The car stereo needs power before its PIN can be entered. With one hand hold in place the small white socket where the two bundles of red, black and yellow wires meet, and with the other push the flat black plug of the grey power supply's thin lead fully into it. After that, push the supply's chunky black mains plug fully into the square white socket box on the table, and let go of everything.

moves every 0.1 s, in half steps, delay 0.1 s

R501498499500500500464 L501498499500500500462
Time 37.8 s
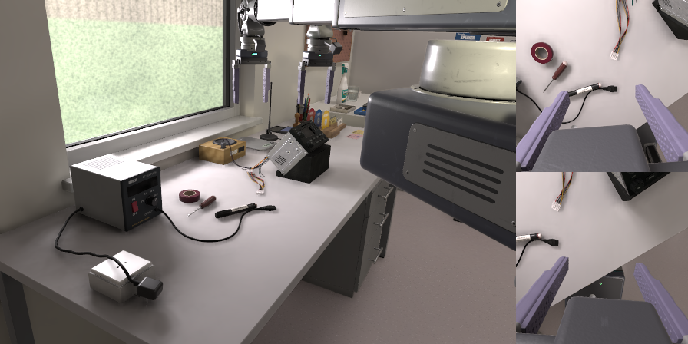C520 R545553537500600500593500536080e559490517 L497553534500600500593500536080e506490511

R500498497501500501500 L503498497501504499500
R500498494503500503500 L505498491501512496500
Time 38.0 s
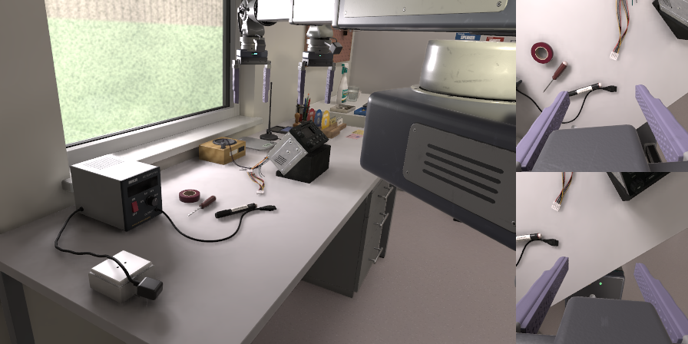C520 R545553537500600500593500536080e559490516 L497553534500600500594500535080e506490510

R498496493506502505500 L508496486502524491500
R498496490509502508500 L512496481504532490500
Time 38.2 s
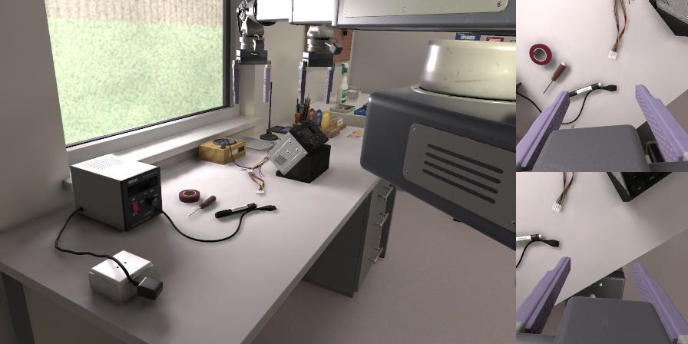C520 R544553537498600502593501536066e559490515 L498553533503600500596497528071e505490509

R497496489512502508500 L512496478505536488500
R498496487512502508500 L513494477507538487500
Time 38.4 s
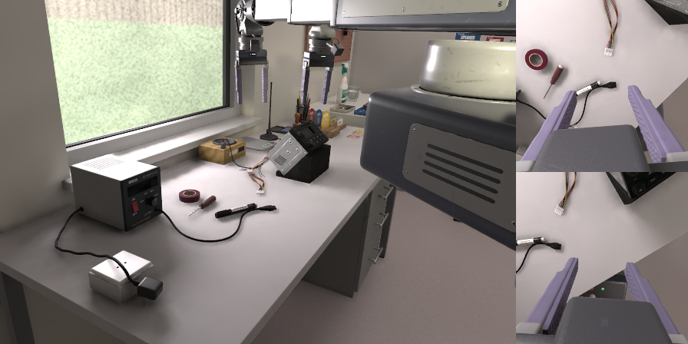C520 R544553536495600507594502535044e561490512 L499553530508600502599492513049e505490507

R497494489512502508500 L513494477508538486500
R497494489510502509500 L513494477508536488500
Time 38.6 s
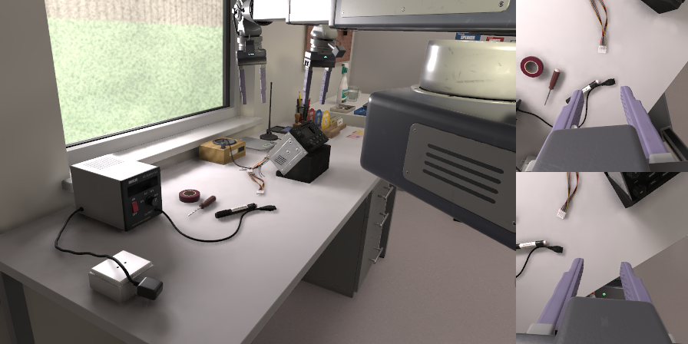C520 R543552535492599510594504534044e562490508 L501552528513599503599487500042e503490504

R497494489509500508500 L515492478508536488500
R498492487509500508500 L513492480511538488500
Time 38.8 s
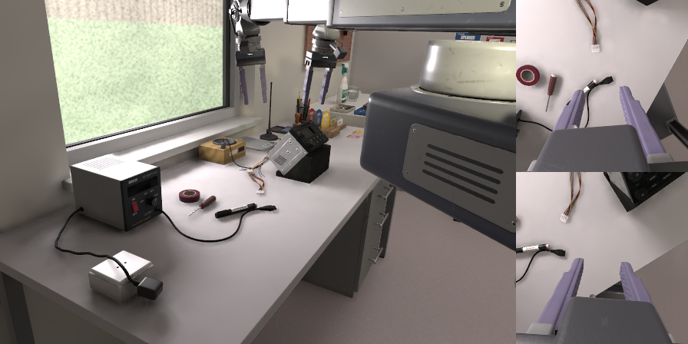C520 R543552534490599513594505534044e564490505 L502552527516599504598484490042e502490501

R497492489512502508500 L513490480511538488500
R497490489512502508500 L512490478511536488500
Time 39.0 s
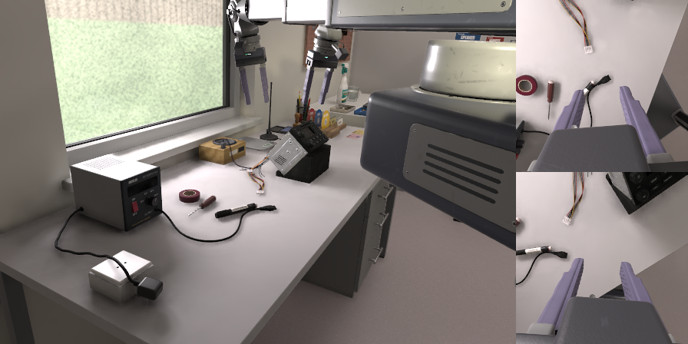C520 R543552533487598516594506534044e565490502 L503551525521598505595481477042e500490498

R497490489510502509500 L513490477512536490500
R497490489510502509500 L513490477514536488500
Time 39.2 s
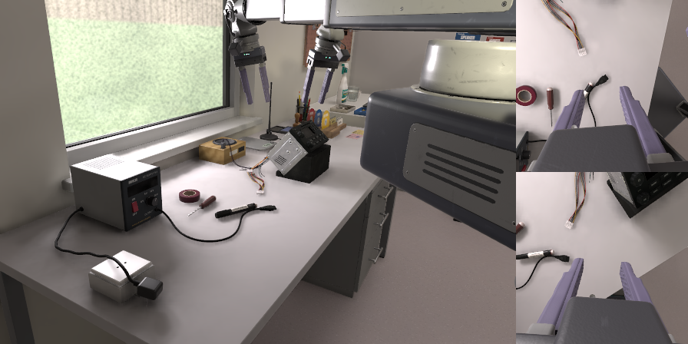C520 R542551532485597520594508534044e567490499 L504551523526596506591478464042e499490496

R497490489510502509500 L515488478515536489500
R497490489510502507500 L513488480515536489500
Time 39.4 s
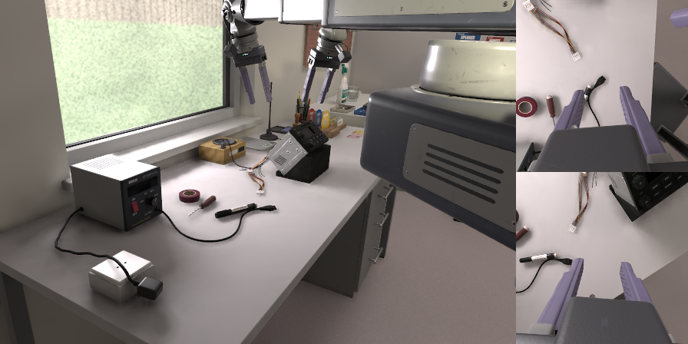C520 R542550531481595524594510533044e568490496 L506550520531595508583477449042e498490493

R497488489509502508500 L513488480515536489500
R497488489510502509500 L513486480515534489500
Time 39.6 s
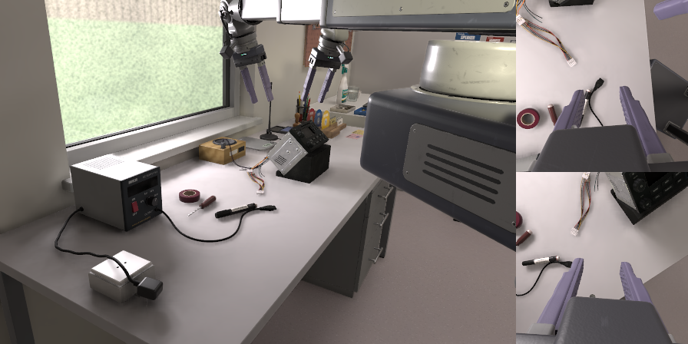C520 R541549530480594527594511533044e569490493 L506549519534593509577477441042e497490491

R497486489510500509500 L512486478517534491500
R498486487510500509500 L513486477519534491500
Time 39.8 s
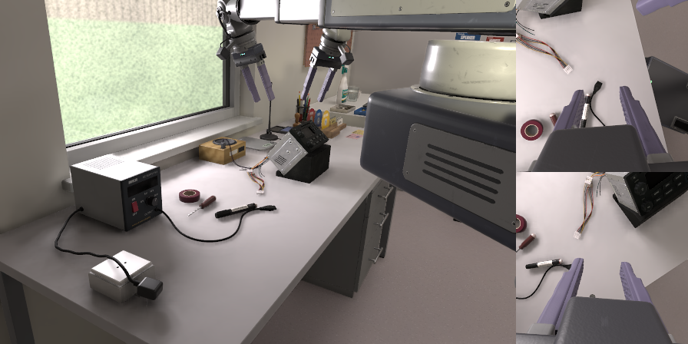C520 R541548529477592530593513533044e571490490 L508548517539592510569478431042e495490488

R497486489510502509500 L513484477519534491500
R497486489510502509500 L515484478519534491500
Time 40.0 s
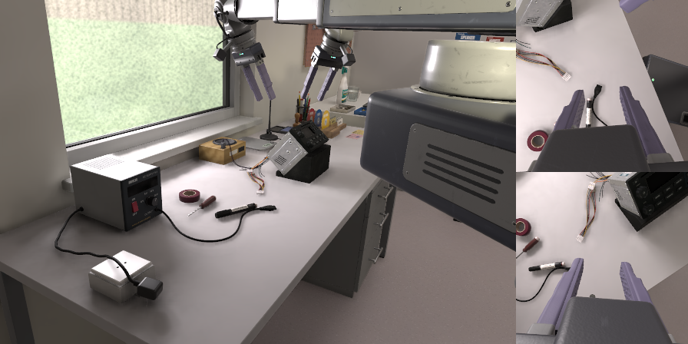C520 R540547527473590534593515533044e572490487 L509546514544589511557482420042e494490485

R497484489512502508500 L513484480519534491500
R497484489510502509500 L513482480521532492500
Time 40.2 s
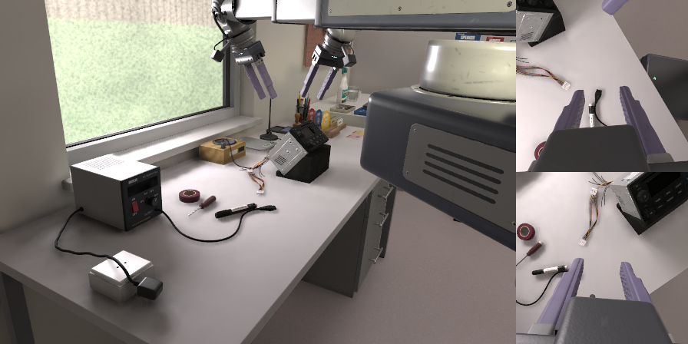C520 R540546527472589537593516533044e573490484 L510545512547588512549485414042e493490483

R497484489509502508500 L512482478522532491500
R497484489509500508500 L515482478522532491500
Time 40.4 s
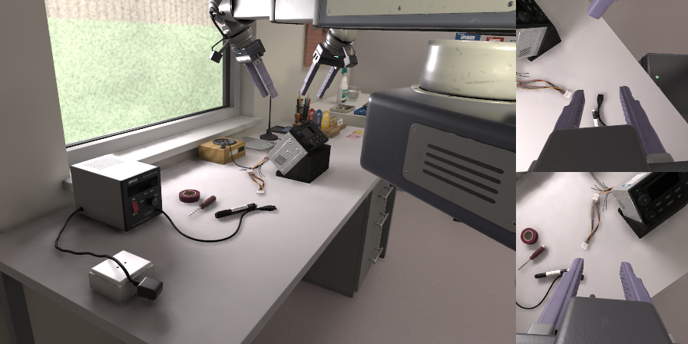C520 R540544525469586540593518533044e574490481 L512543510552585513536492407042e492490481

R498486490509500508500 L512484481521528492500
R498488493507500507500 L509486487515520495500
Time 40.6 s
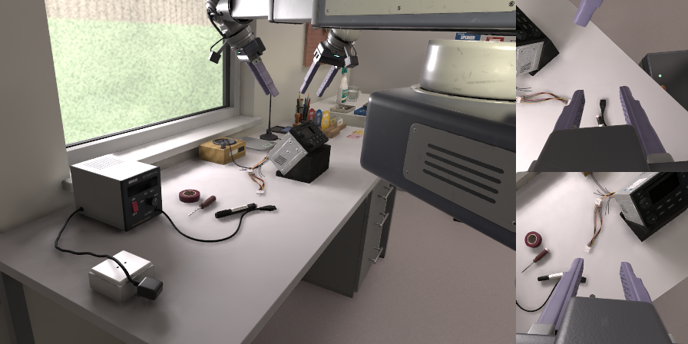C520 R539543525467584542592519534044e576490478 L513542508555583514529496404042e492490479

R500490497 L505490491510512495500
L503494497504506498500
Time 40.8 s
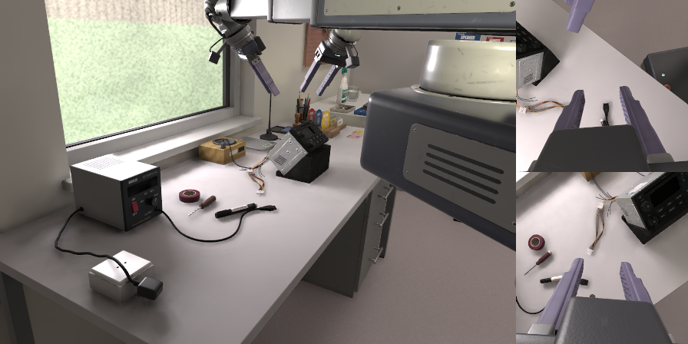C520 R539542524466583544592520534044e576490477 L513541507556581514525500403042e491490477

L501498499
hold
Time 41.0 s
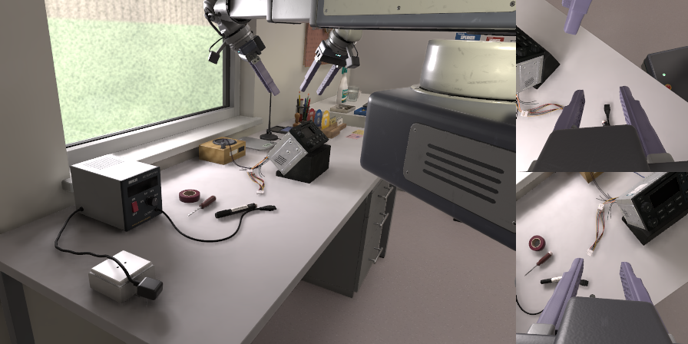C520 R539542524466583544592520534044e576490477 L513541507557581514524500403042e491490477

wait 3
R501498499
hold
hold
R501498499
R501502499 L501502499
R501510499e500512497 L501510499e500512500
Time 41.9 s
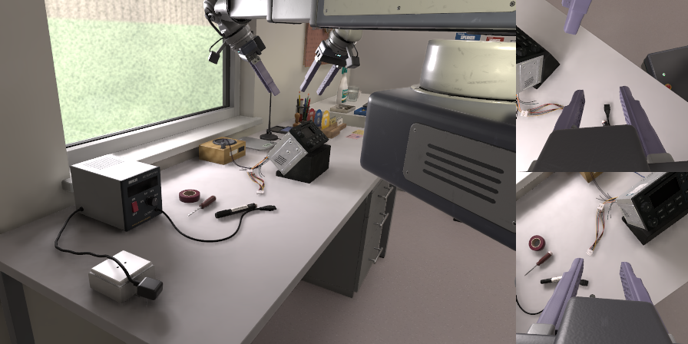C520 R539542524466583544592520534044e576490477 L513541507557581514524500403042e491490477

R501520499e501522499 L501520499e500522500
R501528499e501532499 L501528499e500532500
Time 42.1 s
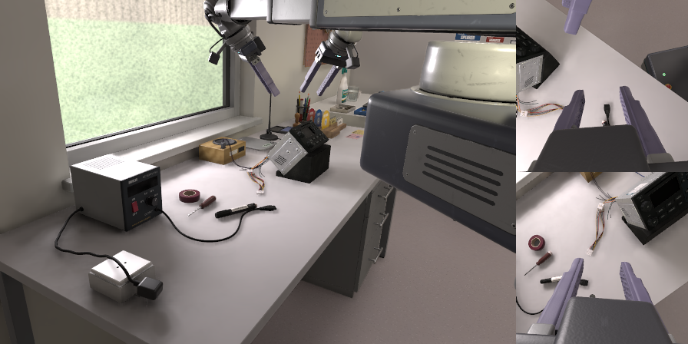C520 R539544524466583544592520534044e576492477 L513543507557581514524500403042e491492477

R500536500e501538499 L503536500e500538500
R501544501e499544501 L503544500e501544501
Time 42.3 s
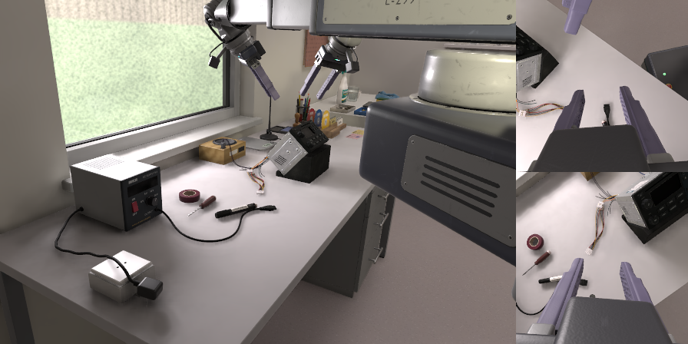C520 R539547524466583544592520534044e576496477 L513546507557581514524500403042e491496477

R501552501e497548503 L500552500e504548501
R501558499e496548504 L500560500e506548503
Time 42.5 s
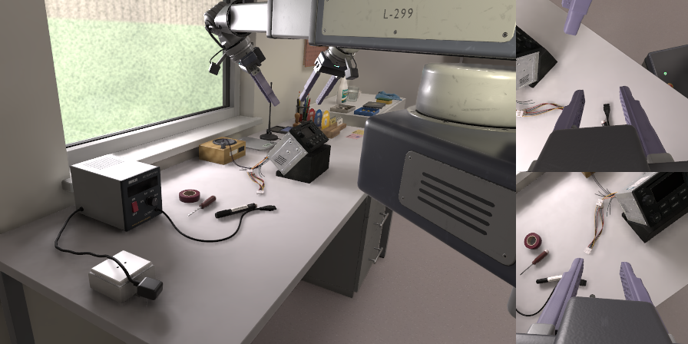C520 R539553524466583544592520534044e576501477 L513552507556581514524500403042e491501477

R501556499501500501500e497548503 L500558500e504548501
R501556499e499548501 L501556499e504548501
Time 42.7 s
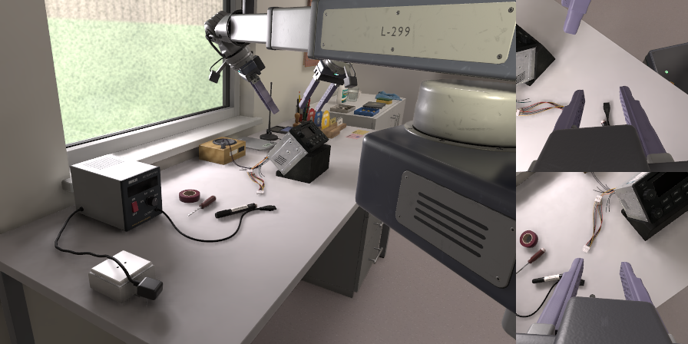C520 R539558524466584543592520534044e576506478 L513557507555582514524500403042e492506477

R501556499e499548501 L501556499e500548500
R501554499e499548501 L501554499e500548500
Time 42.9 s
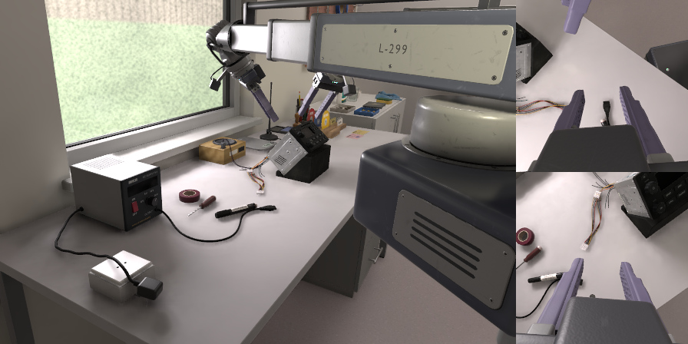C520 R539562524466584543592520534044e576511478 L513561507555582514524500403042e492511477

R501556499e499548501 L501556499e501548501
R501556501e499548501 L500556500e500548500
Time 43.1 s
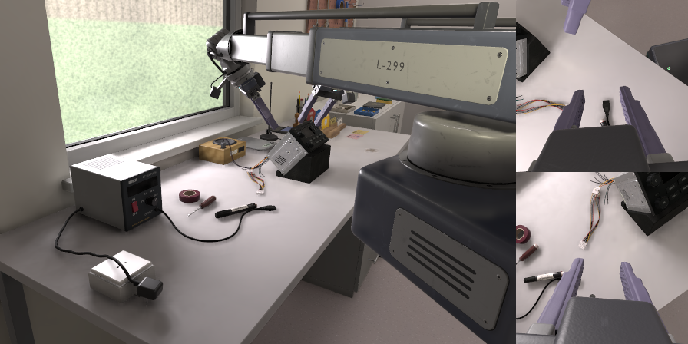C520 R539567524466584543592520534044e576516477 L513566507555582514524500403042e492516477

R500556500e497548503 L500556500e501548501
R500556500e499548501 L500556500e501548501
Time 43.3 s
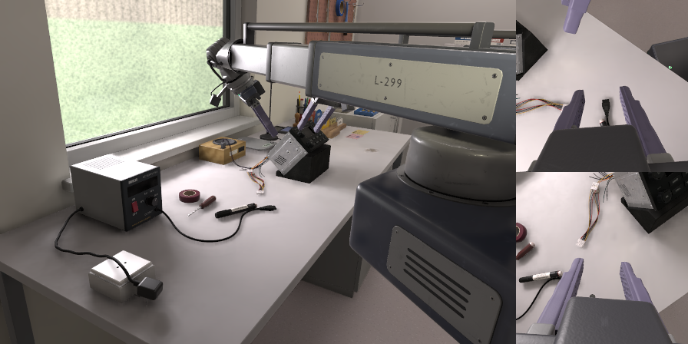C520 R539573524467584543592520534044e576521478 L513572507555582514524500403042e492521477

R501556499e499548499 L501556499e500548500
R501552499e500548500 L501552499e500548500
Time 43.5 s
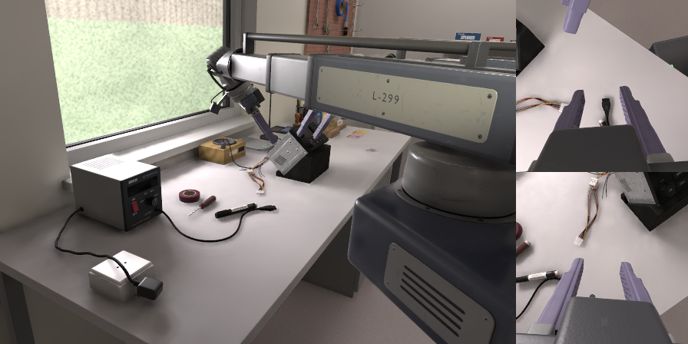C520 R539577524466584543592520534044e576526478 L513576507555582514524500403042e492526477

R501552499e500548500 L501552499e500548500
R501554499e500548500 L500552500e500548500
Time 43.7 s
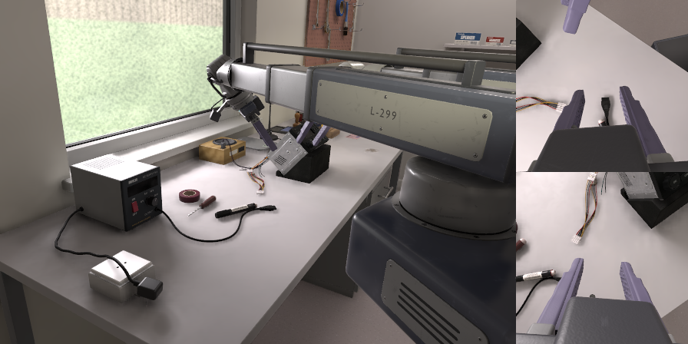C520 R539583524466584543592520534044e576531477 L513582507555582514524500403042e492531477

R500554500e499548501 L500554500e500548500
R500554500e499548501 L500554500e500548500
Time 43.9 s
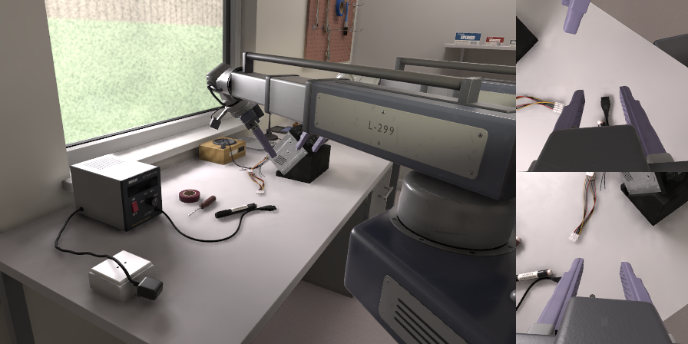C520 R539587524466584543592520534044e576536478 L513586507555582514524500403042e492536477

R500556500e497548503 L501556499e503548500
R501554499e499548501 L501554499e503548500
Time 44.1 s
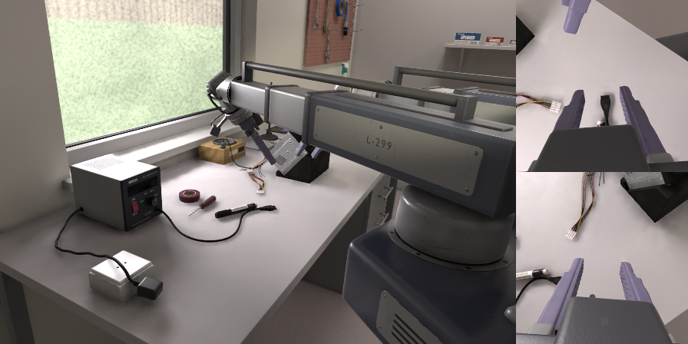C520 R539593524466584543592520534044e576541478 L513592507555582514524500403042e492541477

R503556500e499548501 L501554499e503548500
R503556500e499548501 L500556500e501548501
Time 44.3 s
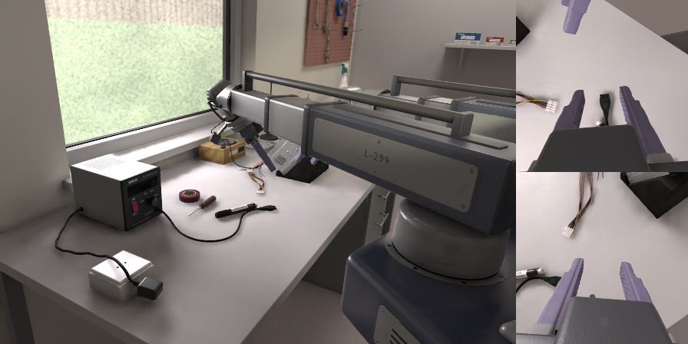C520 R539597524466584543592520534044e576546478 L513596507555582514524500403042e492546477

R500556500e499548501 L500554500e501548501
R500552500e499548499 L500552500e500548500
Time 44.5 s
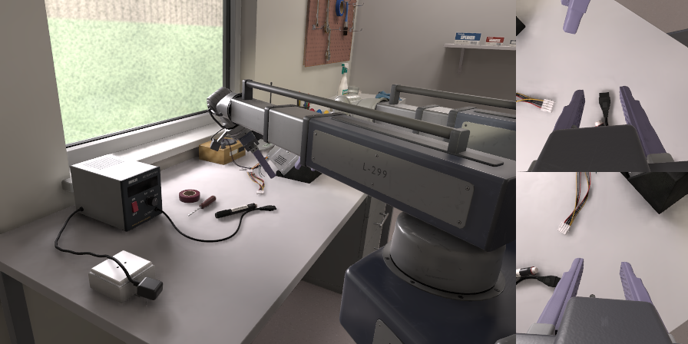C520 R539602524467584543592520534044e576551478 L513601507555582514524500403042e492551477

R501554499e499548499 L501554499e500548500
R501554499e500548500 L501554499e503548500
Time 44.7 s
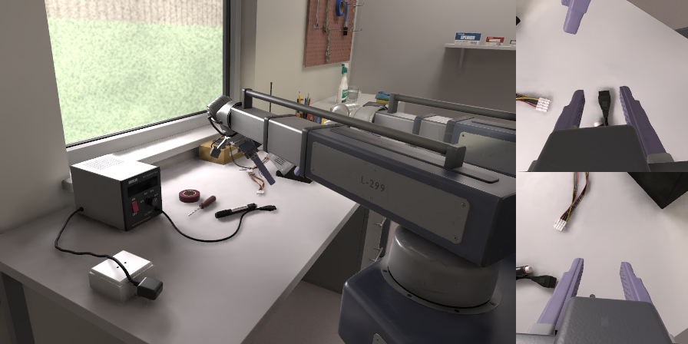C520 R539608524466584543592520534044e576556478 L513607507555582514524500403042e492556477

R501554499e499548501 L501554499e501548501
R500550500e501548499 L500548500e497548500
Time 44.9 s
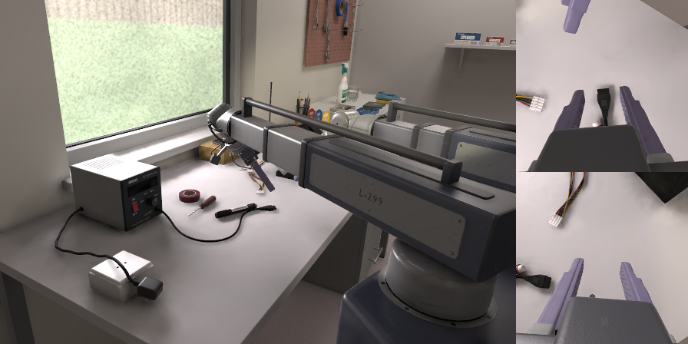C520 R539613524466584543592520534044e576561478 L513612507555582514524500403042e492561477

R500542500e503548494 L500540500e493548499
R500532500e503538494 L500530500e494538500
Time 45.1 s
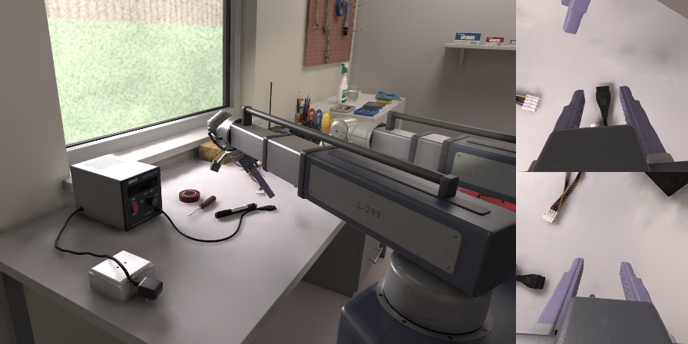C520 R539617524466583543592520534044e576565477 L513616507556582514524500403042e491565477

R501520499e503524497 L501520499e500524500
R501508499e500510500 L503508500e501510501
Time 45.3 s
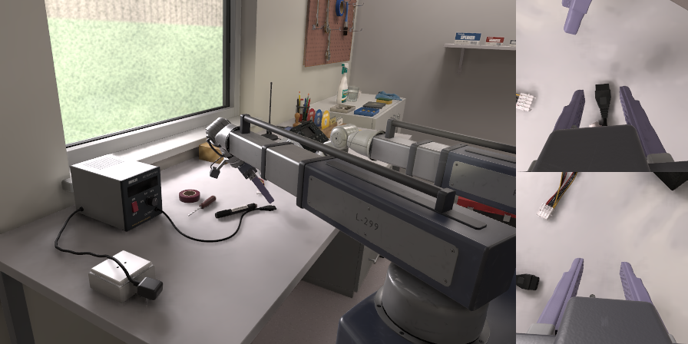C520 R539620524466583544592520534044e576568477 L513619507557581514524500403042e491568477

hold
hold
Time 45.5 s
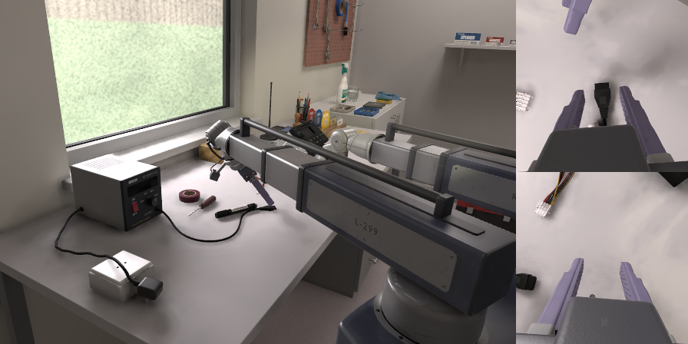C520 R539621524465583544592520534044e576569477 L513620507557581514524500403042e491569477

hold
L500502500499500504500
L500508500498500509500
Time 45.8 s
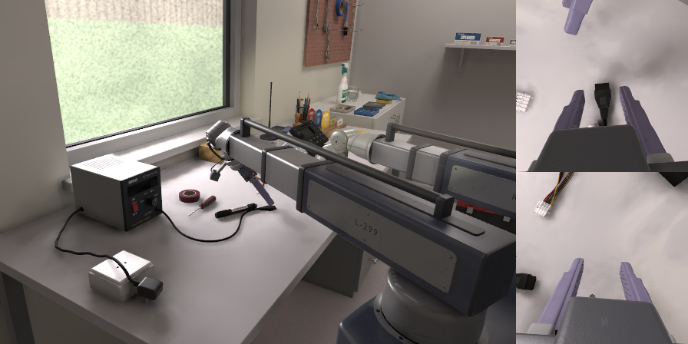C520 R539621524465583544592520534044e576569477 L513620507557581514524500403042e491569477

R501498501 L501514499496500513500
L501518499495500517500
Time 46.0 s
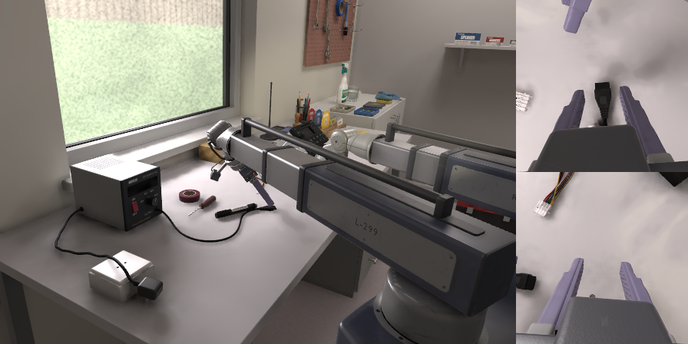C520 R539621524465583544592520534044e576569477 L513621507554583513524500403042e493569478

L501520499497500519500
L500518500497500519500
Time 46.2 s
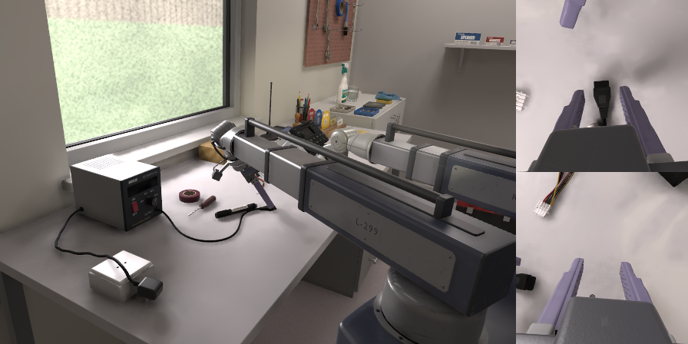C520 R539621524465583544592520534044e576569477 L513623507549586512524500403042e496569478

L500514500496500516500
L500508500498500511500
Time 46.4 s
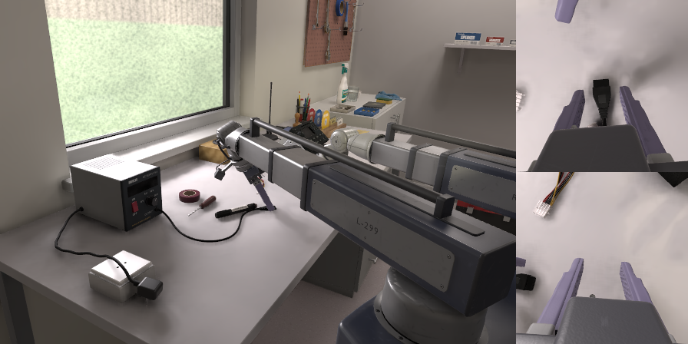C520 R539621524465583544592520534044e576569477 L513625507542590510524500403042e499569479

hold
L501500499
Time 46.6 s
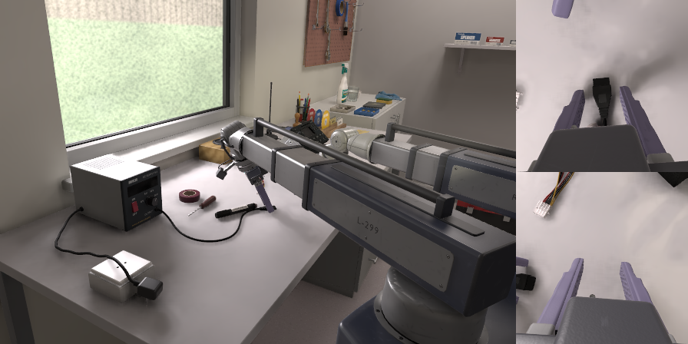C520 R539621524465583544592520534044e576569477 L513626507541591510524500403042e500569479

hold
hold
L501500501499500501500
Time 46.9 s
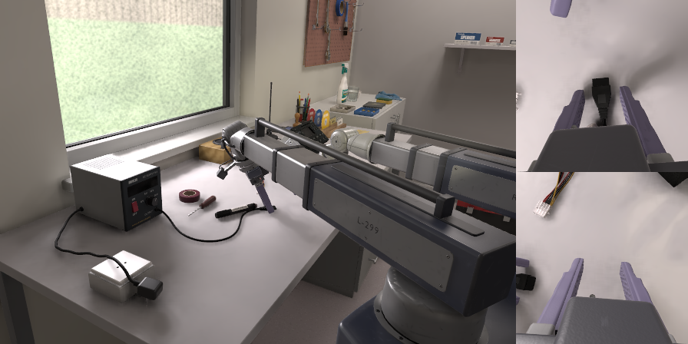C520 R539621524465583544592520534044e576569477 L513626507540591510524500403042e500569479

L503500500497500503460
L503500500497500503460
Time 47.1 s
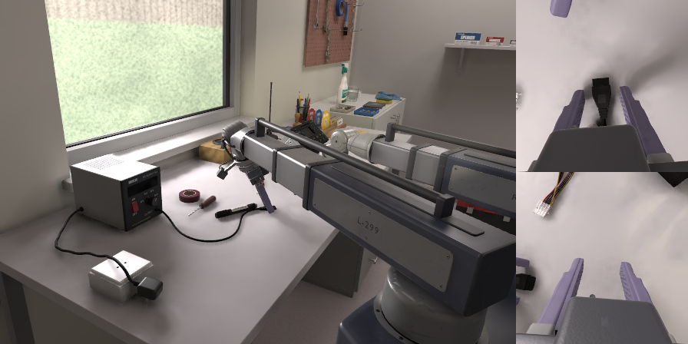C520 R539621524465583544592520534044e576569477 L513626507540591510524500403042e501569479

L501500499499500501460
L500498497500500500460
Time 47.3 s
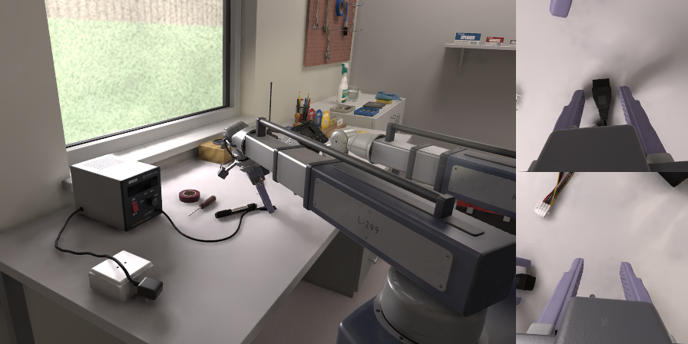C520 R539621524465583544592520534044e576569477 L513626508539592509524500403036e501569480

hold
hold
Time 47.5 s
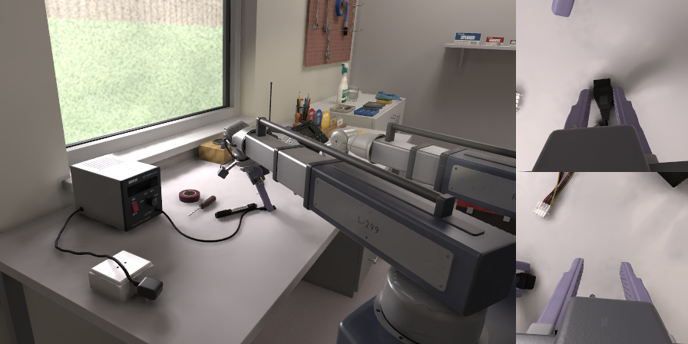C520 R539621524465583544592520534044e576569477 L513626508539592510524500403022e501569479

hold
hold
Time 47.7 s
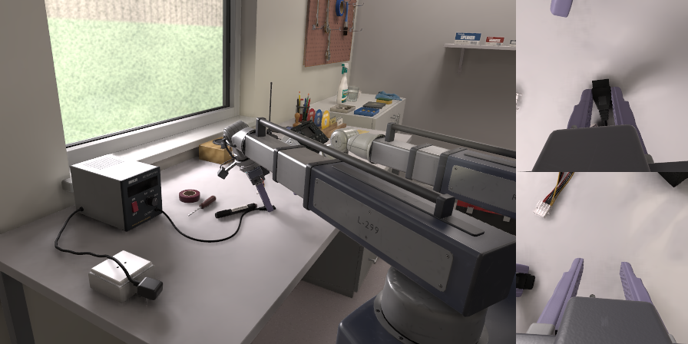C520 R539621524465583544592520534044e576569477 L513626508539592510524500403022e501569479

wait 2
R501494499 L501494499
R501480499e499482499 L501482499e501482501
R500462500e499466499 L501464499e501466501
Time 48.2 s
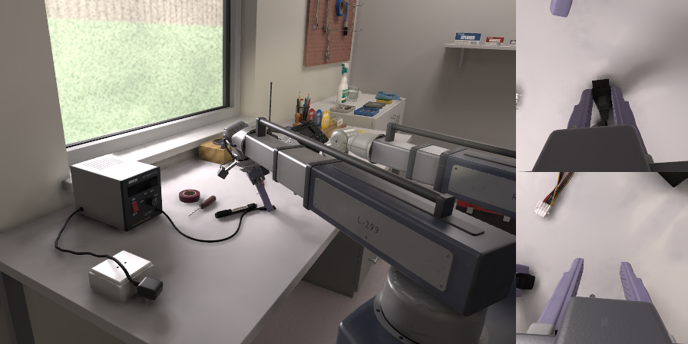C520 R540619524465583544592520534044e577568477 L514624508539592509524500403022e501568480

R500446500e500454497 L501446499e497454500
R500438500e503450494 L501436499e493450499
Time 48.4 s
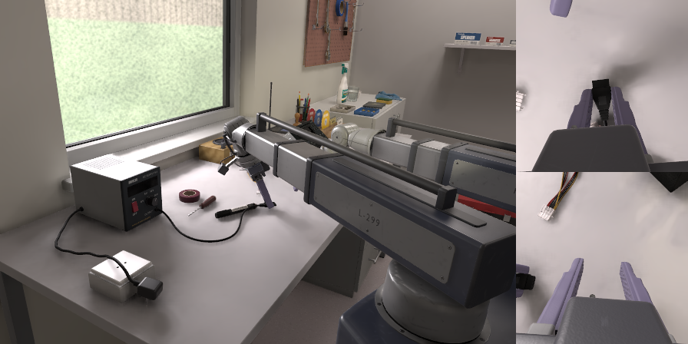C520 R539614524465582545592520534044e577563477 L514619507540591509524500403022e501563479

R501438499e504450493 L500436500e493450499
R501440499e501452496 L500440500e497452500
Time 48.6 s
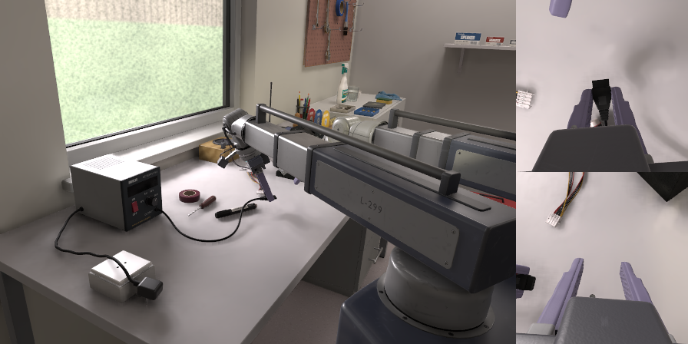C520 R539608524465582545592521534044e577558476 L514614507540591510524500403022e500558479

R501450499e499452501 L500448500e503452503
R500464500e495462506 L501462499e507462501
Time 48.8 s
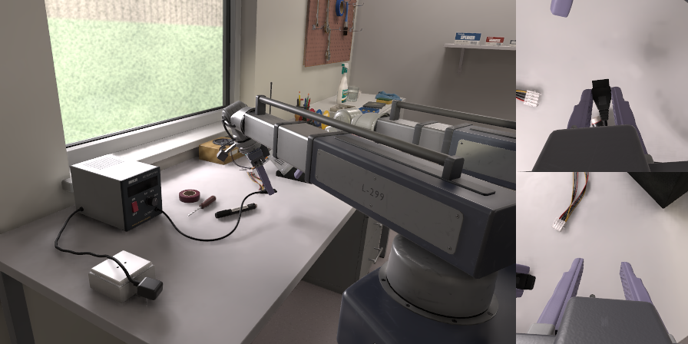C520 R539605524465582545592521534044e577553476 L513610507540591509524500403022e500553479

R500482500
hold
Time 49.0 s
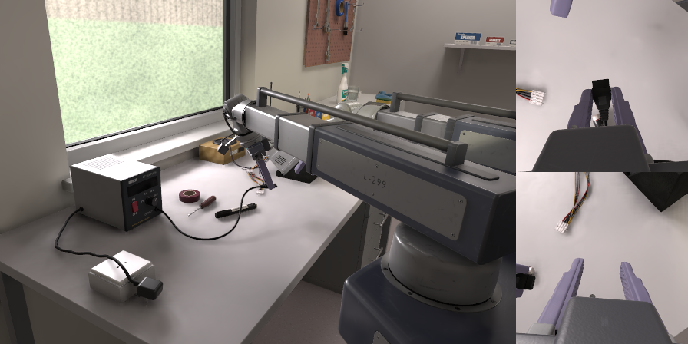C520 R539602524465583544592520534044e576550477 L514608507539592509524500403022e501550479

hold
R493506502493502499500 L496502504499494501500
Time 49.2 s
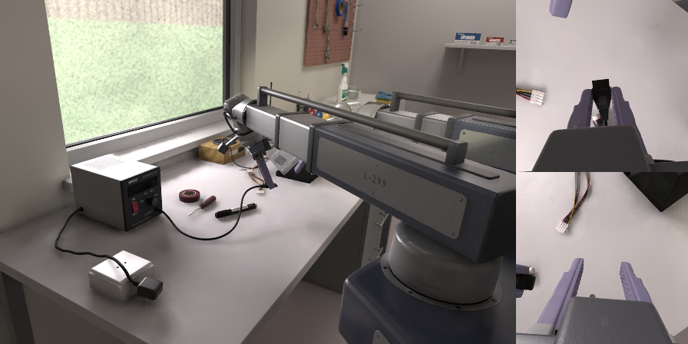C520 R539603524465583544592520534044e576551477 L514608507539592509524500403022e501551479

R486512506486504498500 L492502509497484506500
R475520510476506497500 L488504513496474507500
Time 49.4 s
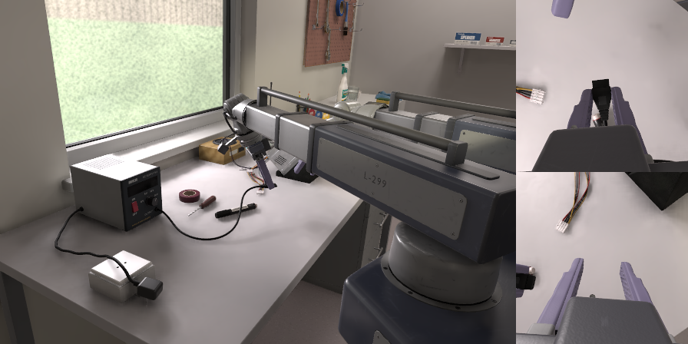C520 R537604525467586539593521531044e574551479 L512609509536593511530499405022e501551480

R469524513472506496500 L485504516496468507500
R467524513469506496500 L484504518496466507500
